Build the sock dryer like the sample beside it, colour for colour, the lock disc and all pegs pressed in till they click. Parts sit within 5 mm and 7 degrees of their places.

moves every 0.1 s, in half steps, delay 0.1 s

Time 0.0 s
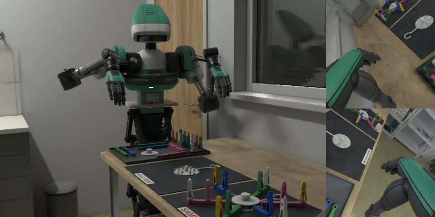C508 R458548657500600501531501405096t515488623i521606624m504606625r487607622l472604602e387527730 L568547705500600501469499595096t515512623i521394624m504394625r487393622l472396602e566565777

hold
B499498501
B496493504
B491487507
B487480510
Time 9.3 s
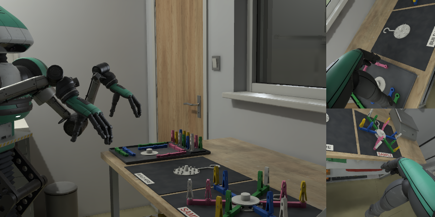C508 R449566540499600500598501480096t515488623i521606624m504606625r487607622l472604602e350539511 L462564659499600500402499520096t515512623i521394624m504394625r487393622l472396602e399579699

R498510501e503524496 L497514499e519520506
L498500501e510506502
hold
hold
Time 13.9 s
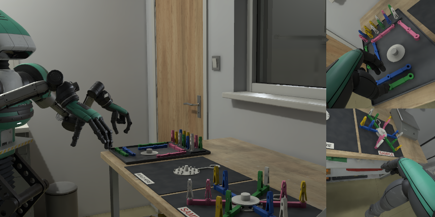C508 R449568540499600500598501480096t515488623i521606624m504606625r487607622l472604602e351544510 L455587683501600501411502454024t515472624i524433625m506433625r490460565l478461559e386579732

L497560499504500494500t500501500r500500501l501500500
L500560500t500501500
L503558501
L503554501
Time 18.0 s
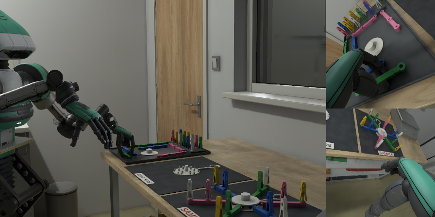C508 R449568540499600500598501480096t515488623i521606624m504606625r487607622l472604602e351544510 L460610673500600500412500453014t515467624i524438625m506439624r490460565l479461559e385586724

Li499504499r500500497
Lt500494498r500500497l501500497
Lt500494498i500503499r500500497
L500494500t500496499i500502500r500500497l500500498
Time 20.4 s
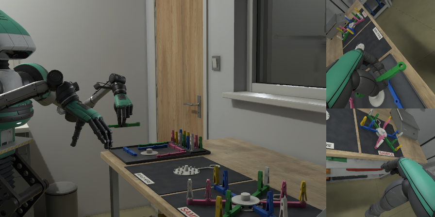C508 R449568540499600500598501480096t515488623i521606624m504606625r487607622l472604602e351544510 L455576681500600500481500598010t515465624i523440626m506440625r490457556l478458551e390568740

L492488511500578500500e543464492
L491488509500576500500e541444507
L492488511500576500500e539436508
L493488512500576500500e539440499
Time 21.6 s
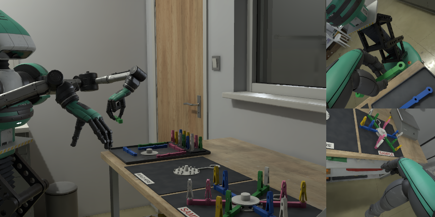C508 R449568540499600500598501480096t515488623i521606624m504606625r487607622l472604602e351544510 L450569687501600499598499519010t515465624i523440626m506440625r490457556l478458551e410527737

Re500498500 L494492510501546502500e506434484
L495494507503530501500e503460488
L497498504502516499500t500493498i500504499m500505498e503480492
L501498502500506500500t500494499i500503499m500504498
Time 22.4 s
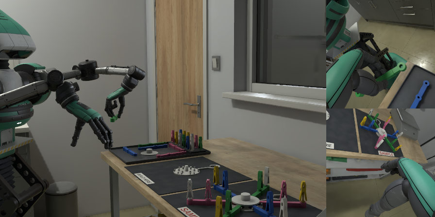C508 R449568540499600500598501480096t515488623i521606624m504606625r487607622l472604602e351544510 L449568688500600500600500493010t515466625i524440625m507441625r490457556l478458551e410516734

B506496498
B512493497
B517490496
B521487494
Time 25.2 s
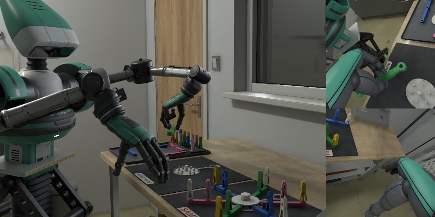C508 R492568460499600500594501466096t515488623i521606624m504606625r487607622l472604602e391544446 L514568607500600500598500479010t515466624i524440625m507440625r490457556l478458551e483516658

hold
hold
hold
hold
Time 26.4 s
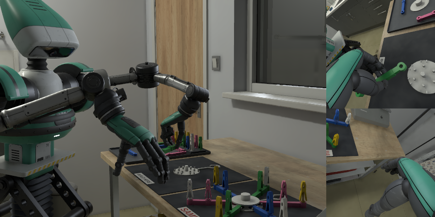C508 R492568460499600500594501466096t515488623i521606624m504606625r487607622l472604602e391544446 L514588595499600500583501444010t515465624i524440625m507440625r490457556l478458551e490521645

L500578491497508499500t501489496i499504498
L499556498m499506498
L498536501t501490497
L498516501t500492498i500504499m500505498
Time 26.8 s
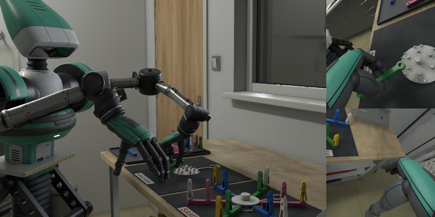C508 R492568460499600500594501466096t515488623i521606624m504606625r487607622l472604602e391544446 L514601594499600499581500441010t516465624i523440625m506440625r490457556l478458551e491527642

Lt500494498i500503499m500504498
hold
hold
L500500500i500502500
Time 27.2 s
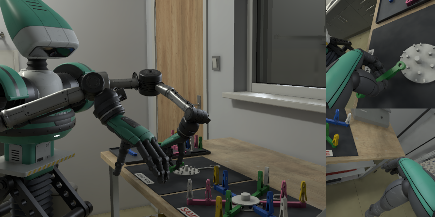C508 R492568460499600500594501466096t515488623i521606624m504606625r487607622l472604602e391544446 L514602594499600499581500442010t516465624i524440625m506441625r490457556l478458551e491527642

L500500500500502500500
L500500504498504501500
L502500508498504501500
L503502510498506501500
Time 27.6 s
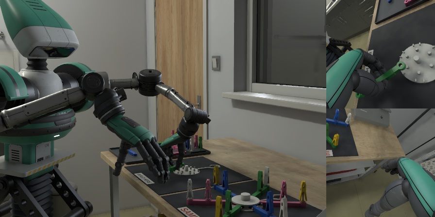C508 R492568460499600500594501466096t515488623i521606624m504606625r487607622l472604602e391544446 L514602595499600498580500440010t516465624i524439625m506441625r490457556l478458551e491527643

L501504511498506501500
L501510506
L501516502
L500518500
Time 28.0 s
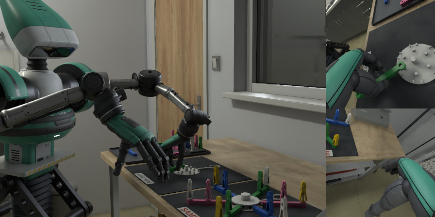C508 R492568460499600500594501466096t515488623i521606624m504606625r487607622l472604602e391544446 L514604596498600497578499438010t516465624i524439625m506441625r490457556l478458551e491528644

L498518501
L498518501e502502495
L500516500
L502512499
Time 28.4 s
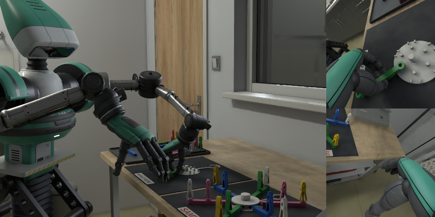C508 R492568460499600500594501466096t515488623i521606624m504606625r487607622l472604602e391544446 L514608596498600497578499438010t516465624i524439625m506441625r490457556l478458551e491529643

L500510500
L500506500
hold
hold
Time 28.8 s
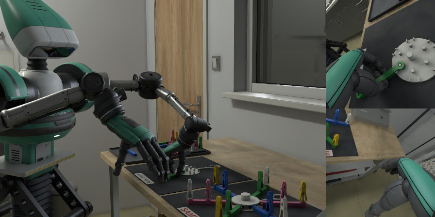C508 R492568460499600500594501466096t515488623i521606624m504606625r487607622l472604602e391544446 L514610596498600497578499438010t516465624i524439625m506441625r490457556l478458551e491530642

Lt500495499m500503499
Lt500498500i500501500m500501500
Lt500501500i500499500m500499500
Lt500501500i500498500m500499500
Lt500502500i500498500m500498500
Lt500502500i500497500m500497500
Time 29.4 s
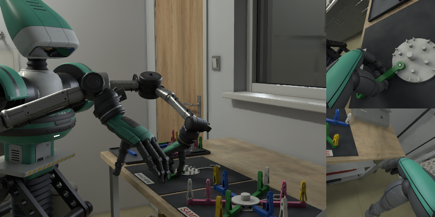C508 R492568460499600500594501466096t515488623i521606624m504606625r487607622l472604602e391544446 L514610596498600497578499438014t516467624i524438626m506439625r490457556l478458551e491530642

Lt500505500i500495500m500494500r500501501l500501501
Lt500505500r500500503
Lr500501504l501502505
Lt500502500r500501503l501501503
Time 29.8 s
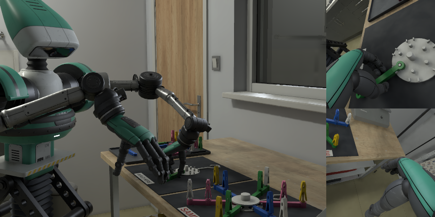C508 R492568460499600500594501466096t515488623i521606624m504606625r487607622l472604602e391544446 L514610596498600497578499438024t515472624i524433626m506433625r490457559l478459553e491530642

Lr500503504l501501506
L500498500r500502504
L498496501r500502503l500501504
L498488501r500500502
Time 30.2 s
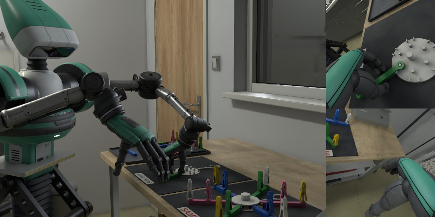C508 R492568460499600500594501466096t515488623i521606624m504606625r487607622l472604602e391544446 L514610596498600497578499438025t515473624i524433626m506433625r490460563l479461558e491530642

L500476500t500501500r500500502
L500452500502500499500
L498430501
L497414508504494498500e490462520
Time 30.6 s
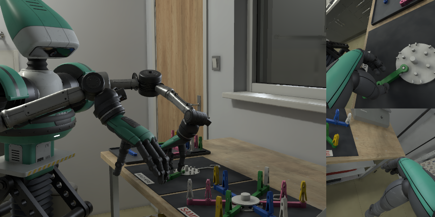C508 R492568460499600500594501466096t515488623i521606624m504606625r487607622l472604602e391544446 L514602596499600498578499438026t515474624i524433626m506433625r490460565l478461560e491528644

L494412521504486498500e485460529
L487428542503470501500
L481454567503456501500
L479478590502440499500
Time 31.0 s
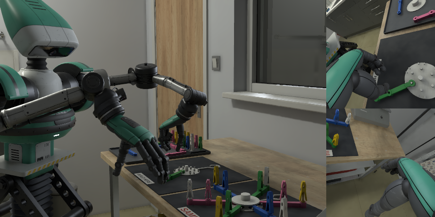C508 R492568460499600501594501466096t515488623i521606624m504606625r487607622l472604602e391543446 L512585603500600500587500451026t515474624i524433626m506433625r490460566l478461560e487521651

L475492603500430500500
L473500609499426503500
L471500610501426502500
L473500609500426500500
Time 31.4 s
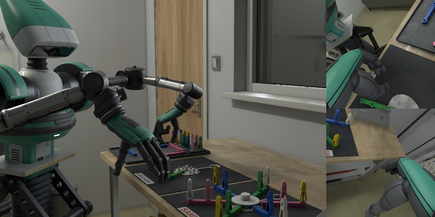C508 R492568460499600501594501466096t515488623i521606624m504606625r487607622l472604602e391543446 L506584628500600500600500509026t515474624i524433626m506433625r490460566l478461560e468526677

L473498609500426500500
L471500610501426502500
L471500610501426502500e394536543
L474500611500426500500e398540532
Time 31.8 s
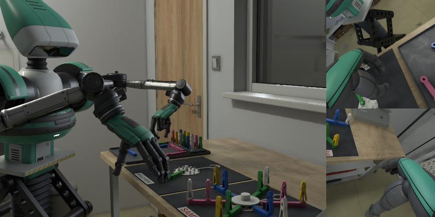C508 R492568460499600501594501466096t515488623i521606624m504606625r487607622l472604602e391543446 L500583652500600500580500561026t515474624i524433626m506433625r490460566l478461560e445532690

L473500609500426500500e401540521
L473500609500426500500
L473500609501426502500
L473500609501426502500
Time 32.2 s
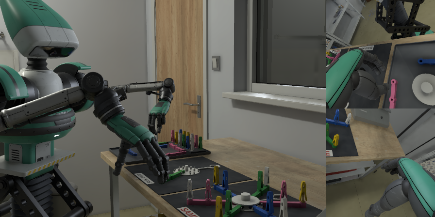C508 R492568460499600500594501466096t515488623i521606624m504606625r487607622l472604602e391543446 L494583676500600499534501594026t515474624i524433626m506433625r490460566l478461560e425539693

L473500609502426499500
L472502607502428499500e442516495
L474506602500432500500e452516492
L479520586500442500500e465516492
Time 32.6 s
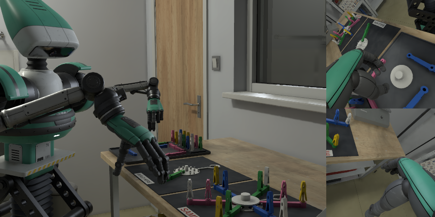C508 R492568460499600500594501466096t515488623i521606624m504606625r487607622l472604602e391543446 L488584699500600499480501598026t515474624i524433626m506433625r490460566l478461560e412543692

L485536565503456501500
L492554539503474501500
L497562517502488499500
L500552504
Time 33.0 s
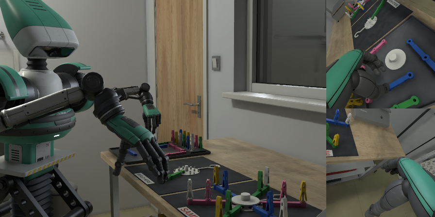C508 R492568460499600500594501466096t515488623i521606624m504606625r487607622l472604602e391544446 L486595709500600500458500591026t515474624i524433626m506433625r490460566l478461560e408546691

L500534500
L500516500
hold
L502500499500500500500
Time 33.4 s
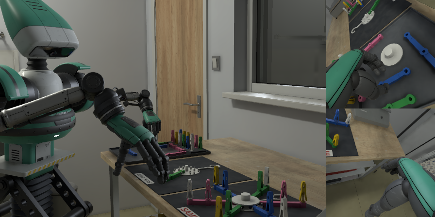C508 R492568460499600500594501466096t515488623i521606624m504606625r487607622l472604602e391544446 L486600709500600500458500591026t515474624i524433626m506433625r490460566l478461560e409547691

hold
L500500500
L500510500
L500524500
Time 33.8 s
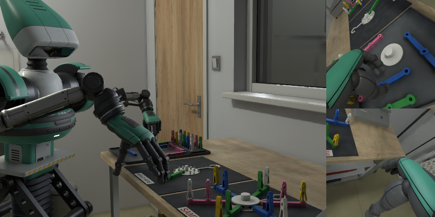C508 R492568460499600500594501466096t515488623i521606624m504606625r487607622l472604602e391544446 L486601709500600500458500591026t515474624i524433626m506433625r490460566l478461560e409547691

L502536499
L502542499
L500532500
L500518500
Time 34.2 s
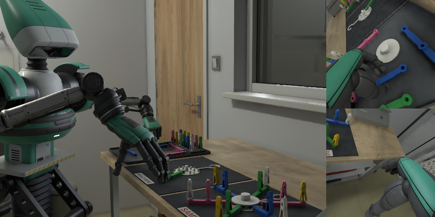C508 R492568460499600500594501466096t515488623i521606624m504606625r487607622l472604602e391544446 L486608709500600500458500591026t515474624i524433626m506433625r490460566l478461560e410548691

hold
hold
L500500500
hold
Lt500497500i500504500m500502500
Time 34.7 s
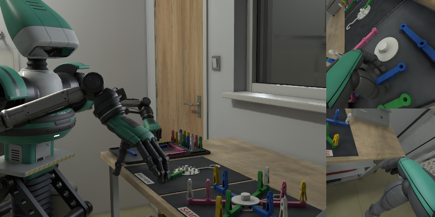C508 R492568460499600500594501466096t515488623i521606624m504606625r487607622l472604602e391544446 L486610709500600500458500591026t515474624i524433626m506433625r490460566l478461560e410549691

Lt500495500i500506500m500505500
Li500506500
Lt500496500i500506500m500505500
Lt500496500i500506500m500505500
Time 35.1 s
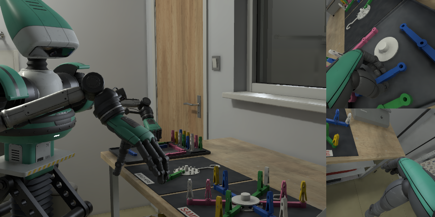C508 R492568460499600500594501466096t515488623i521606624m504606625r487607622l472604602e391544446 L486610709500600500458500591016t515469624i524439626m506438625r490460566l478461560e410549691

Lt500496500i500506500m500505500
Lt500501500i499502500m500505500
Lt500497499i499503499m500501499
Lt501491497i499504498m500502498r500499499l501500498
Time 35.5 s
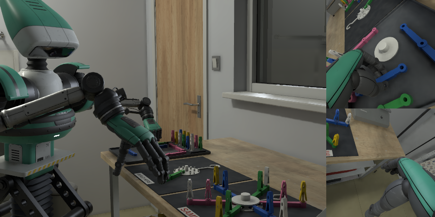C508 R492568460499600500594501466096t515488623i521606624m504606625r487607622l472604602e391544446 L486609709500600500458500591012t515469625i524442626m506442626r490460566l478461560e410549691

Lt501486496i499506498m500503498r500500497
L500498500i499506498m500504498l501500497
L500494500m500505498r500500497
L500486500t501489497r500500497l501500497
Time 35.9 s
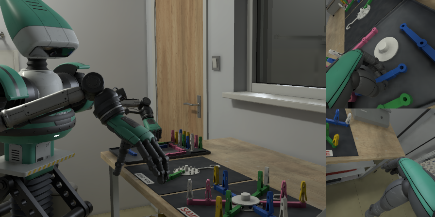C508 R492568460499600500594501466096t515488623i521606624m504606625r487607622l472604602e391544446 L486609709500600500458500591010t515467624i524443626m506441625r490460563l479461557e410548691

L500468500r500500497
L500446500r500500497l500500498
L501424497r500499497l500500498
L502412490500504500500e497484504
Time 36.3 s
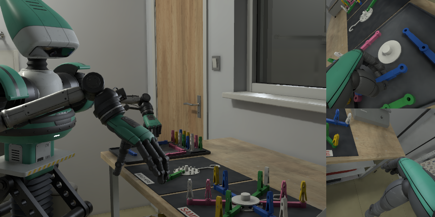C508 R492568460499600500594501466096t515488623i521606624m504606625r487607622l472604602e391544446 L486603709500600500458500591010t515467624i524443626m506442625r490460560l479461554e409547691

L509420473500512500500l500499498e509490505
L519436453500520500500r499499499
L531460427500528500500
L539482407498536501500
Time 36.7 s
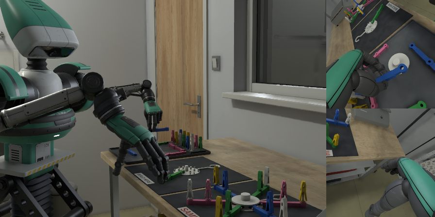C508 R492568460499600500594501466096t515488623i521606624m504606625r487607622l472604602e391543446 L489585702501600500468500595010t515467624i524443626m506442625r490459557l479460552e411543692

L545494396498542501500t502489497r500499499l500499499
L548498392499544498500
L547500390499544498500
L544500390497544499500r500498499l500499500
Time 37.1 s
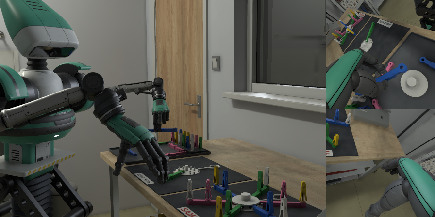C508 R492568460499600500594501466096t515488623i521606624m504606625r487607622l472604602e391544446 L499584679501600500500500600010t515467624i524443626m506442625r490458556l478459551e423540693

L545498391497544499500
L545498391499544498500
L545500391499544498500
L545500391499544498500
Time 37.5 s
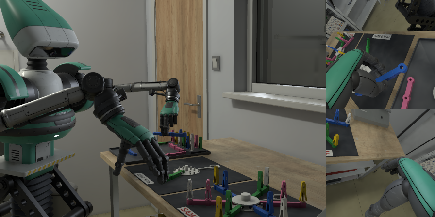C508 R492568460499600500594501466096t515488623i521606624m504606625r487607622l472604602e391544446 L509583655501600499533500594010t515467624i524443626m506442625r490457556l478458551e442534691

L545498391499544498500
L547498390499544498500
L545500391499544498500e604464436
L545498391499544498500e599464421
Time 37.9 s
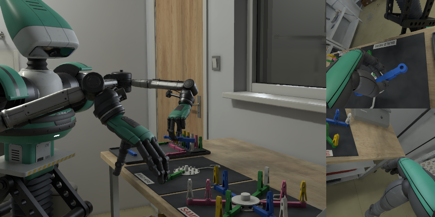C508 R492568460499600500594501466096t515488623i521606624m504606625r487607622l472604602e391544446 L519584631501600499562501578010t515467624i524443626m506442625r490457556l478458551e465526679

L547496390498544496500e593470408
L545500391498544496500e586484398
L542508399499540498500e575492393
L535518412499536498500
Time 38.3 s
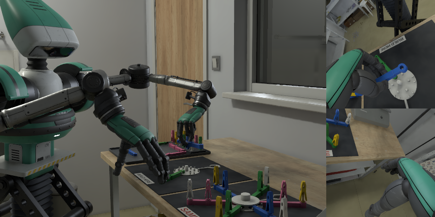C508 R492568460499600500594501466096t515488623i521606624m504606625r487607622l472604602e391543446 L528584610501600498582500557010t515467624i524443626m506442625r490457556l478458551e480522663

L526536434499526498500
L517556458499518498500
L508568480
L504570494e506526481
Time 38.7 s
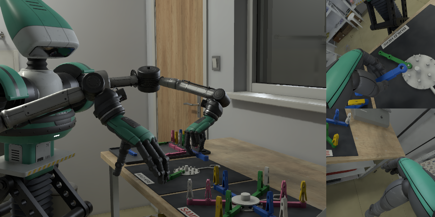C508 R492568460499600500594501466096t515488623i521606624m504606625r487607622l472604602e391543446 L534593595501600497593500537010t515467624i524443626m506442625r490457556l478458551e491527643

L501556502501500497500
L501534502
L500516500
hold
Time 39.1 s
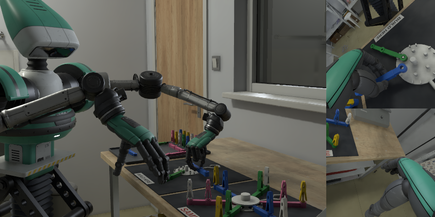C508 R492568460499600500594501466096t515488623i521606624m504606625r487607622l472604602e391544446 L535604595502600497593499537010t515467624i524443626m506442625r490457556l478458551e492530641

hold
L498498501
hold
hold
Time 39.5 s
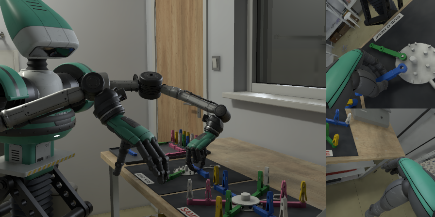C508 R492568460499600500594501466096t515488623i521606624m504606625r487607622l472604602e391544446 L535604594502600497593499537010t515467624i524443626m506442625r490457556l478458551e491530641

L499498498501496502500
L499500498502494504500
L498502496503492505500
L498502496503490505500
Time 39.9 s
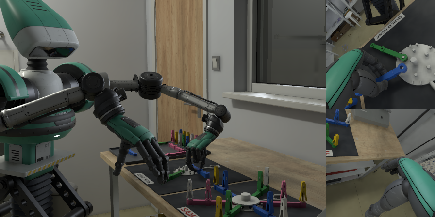C508 R492568460499600500594501466096t515488623i521606624m504606625r487607622l472604602e391544446 L534604594500600498592500540010t515467624i524443626m506442625r490457556l478458551e492531641

L498504496502492504500
L499508498501496502500
L500512500
L500514500
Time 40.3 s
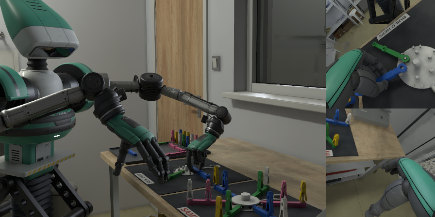C508 R492568460499600500594501466096t515488623i521606624m504606625r487607622l472604602e391544446 L534606594498600500590502544010t515467624i524443626m506442625r490457556l478458551e492532640

L498514501
L498514501
L501512502
L500508500
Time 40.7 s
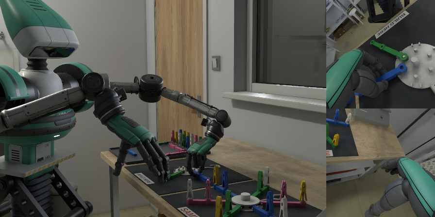C508 R492568460499600500594501466096t515488623i521606624m504606625r487607622l472604602e391544446 L534609594498600500590502545010t515467624i524443626m506442625r490457556l478458551e492533639

hold
hold
hold
Lt501494499i499503499m500502499
Lt500499500i500501500m500501500
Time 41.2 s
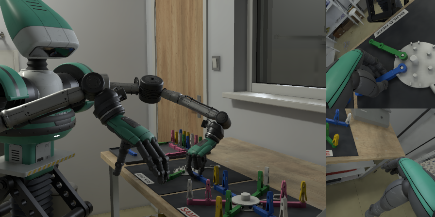C508 R492568460499600500594501466096t515488623i521606624m504606625r487607622l472604602e391544446 L534610594498600500590502544010t515467624i524443626m506442625r490457556l478458551e492534639

Lt500501500i500499500m500499500
Lt500501500i500498500m500498500
Lt500502500i500498500m500497500
Lt500503500i500497500m500497500
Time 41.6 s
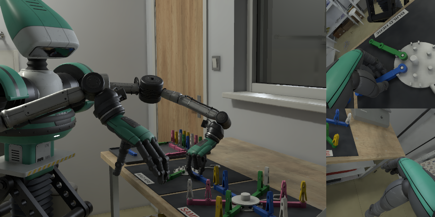C508 R492568460499600500594501466096t515488623i521606624m504606625r487607622l472604602e391544446 L534610594498600500590502544014t515469625i524441626m507440625r490457556l478458551e492534639

Lt500506500i500491500m500494500r500502503l501502502
Lt500504500r500501503l501503503
Li500495499m500496500r500502506l500502505
Ll500501504
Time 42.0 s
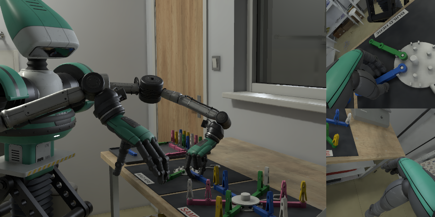C508 R492568460499600500594501466096t515488623i521606624m504606625r487607622l472604602e391544446 L534610594498600500590502544026t515474625i524433626m507434625r490458559l479461553e492534639

hold
Lr500500502l501500502
Lr500500502
Lr500500502l501500502
L500492500r500500502
